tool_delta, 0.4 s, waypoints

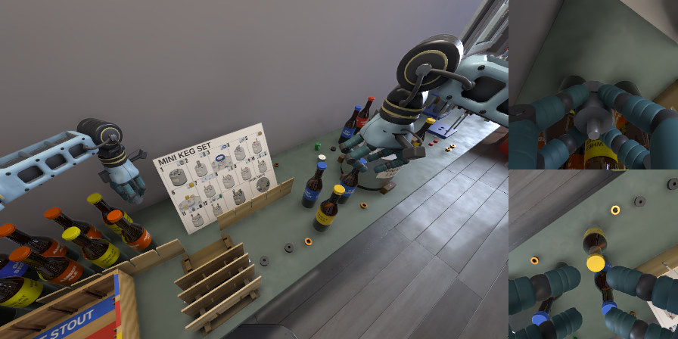R 260 300 301, 0 100 0, -100 0 2, 16, tips 18 -16 109, 19 17 109, -19 16 109, -19 -16 109. L -394 474 355, -6 99 -11, 90 0 -44, 6, tips 19 11 130, 19 -11 131, -19 -10 130, -19 11 130. Base. Head 0 45. Camera 1371, 0 71 70, 100 0 0

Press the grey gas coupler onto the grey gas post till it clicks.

R500500500500500500501t500500500i500500500m500500500r500500499 L488550379499514500494t499489495i500518491m500517491r500483491
